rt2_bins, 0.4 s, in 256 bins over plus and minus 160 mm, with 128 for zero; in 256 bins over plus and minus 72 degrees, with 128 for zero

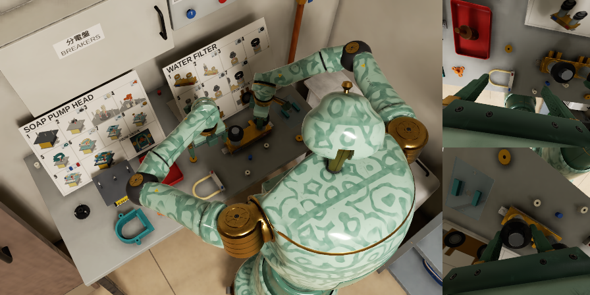R 476 -98 93, 0 0 -100, -75 66 0, 56. L 436 138 160, 0 0 -100, 0 -100 0, 110. Base. Camera -229 424 1502, 42 -21 -88, -49 -87 -2

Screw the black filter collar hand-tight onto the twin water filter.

0 128 128 128 127 128 46 148 128 128 128 128 128 128 0 128 128 128
